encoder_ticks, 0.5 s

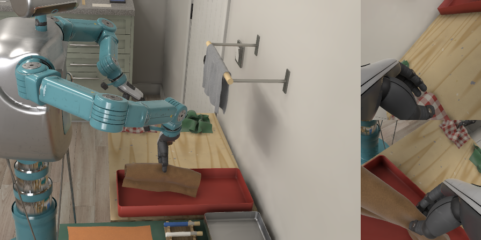R joints 99 48 -109 96 99 -64 -46, 468 -257 98, 0 -41 -91, 0 91 -41, 9, tips 15 33 125, 21 57 126, 4 58 125. L joints 80 50 -101 139 28 -80 88, 386 144 93, 0 0 -100, -99 16 0, 29, tips 15 -25 124, 21 -69 125, 4 -69 125. Torso joints 320. Base. Camera 262 -1662 1019, 15 87 -46, 99 -14 8
3180,2600,807,3143,3179,1320,1522,9,15,33,125,21,57,126,4,58,125,2961,2613,901,3627,2368,1142,3049,29,15,-25,124,21,-69,125,4,-69,125,320,0,0,2048

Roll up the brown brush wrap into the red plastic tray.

3180,2599,806,3143,3175,1319,1518,6,15,36,124,21,55,125,4,57,125,2961,2613,901,3627,2368,1142,3049,29,15,-25,124,21,-69,125,4,-69,125,320,0,0,2048
